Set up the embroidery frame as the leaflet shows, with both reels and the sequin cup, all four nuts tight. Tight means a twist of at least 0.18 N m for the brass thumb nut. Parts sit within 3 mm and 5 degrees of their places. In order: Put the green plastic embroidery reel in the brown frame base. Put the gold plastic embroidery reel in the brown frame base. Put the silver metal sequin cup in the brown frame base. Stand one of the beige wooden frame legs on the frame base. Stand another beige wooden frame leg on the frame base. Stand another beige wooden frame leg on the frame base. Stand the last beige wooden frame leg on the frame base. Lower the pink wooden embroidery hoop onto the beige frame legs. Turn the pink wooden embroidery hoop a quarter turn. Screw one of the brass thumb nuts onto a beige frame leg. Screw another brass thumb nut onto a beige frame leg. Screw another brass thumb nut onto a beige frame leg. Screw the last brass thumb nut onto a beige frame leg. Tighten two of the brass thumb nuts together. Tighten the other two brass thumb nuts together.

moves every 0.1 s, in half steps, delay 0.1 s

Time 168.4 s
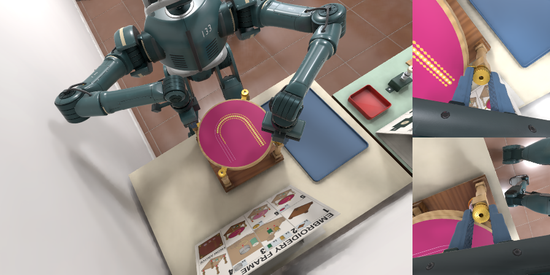C564 R449695350499600500485499599025e375636343 L524694328499600499583501444024e559645394

R500500500500616500500 L500500500499616498500
R500500500500616500500 L500500500499616498500
R501500502500616500500e503470516 L499500498500614500500e500504500
R501500502500616500500 L499500498500614500500
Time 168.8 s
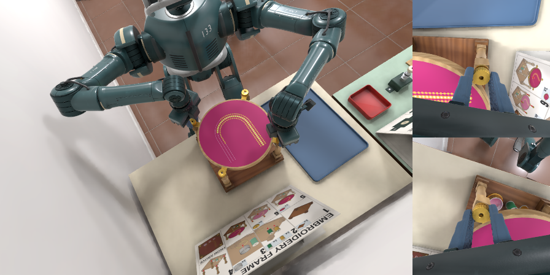C564 R449695350500600501566500575025e375630346 L524694328499600500512500401024e559647394

R500500500500616500500 L500500500499614498500
R500500500500618500500e507466519 L500500500497616499500
R500500500500616500500 L499500498498614501500
R501500502500616500500 L499500498500614500500
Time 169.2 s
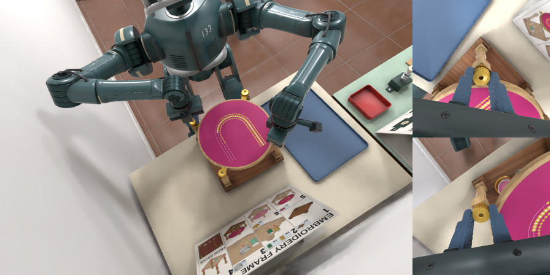C564 R449695350500600500600501497025e376624350 L524694328499600499433499426024e559650393

R501500502500616500500 L499500498499614498500
R501500502500616500500e513464527 L499500498497614499500
R500500500502616499500 L499500498498614501500e500500500
R500500500502590499500 L499500498500590500500
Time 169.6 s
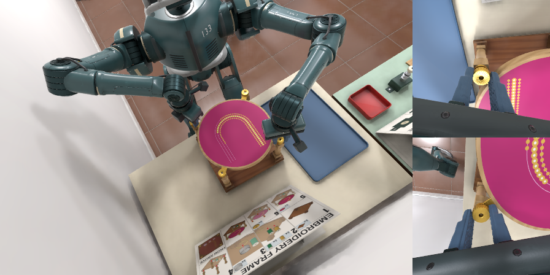C564 R449695350499600500562500422025e378616355 L524694328499600499400499502024e560651393

R502500499500544500500 L497500499499544498500
hold
hold
R500500500500454500512 L500500500500454500513
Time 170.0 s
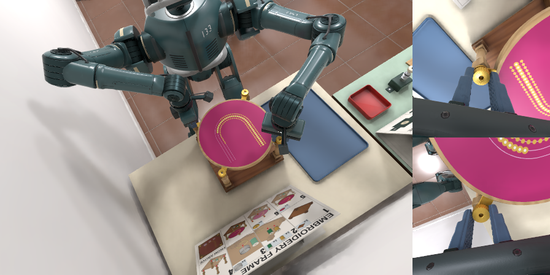C564 R449695350499600500535500406025e379615357 L524694328499600499405499532024e559651393

R500500500500408500500 L500500500501406502500
R500500500500392500500 L500500500501388502500
R500500500500390500500e491530477 L500500500500386500500
R500502500500392500500 L500500500500388500500
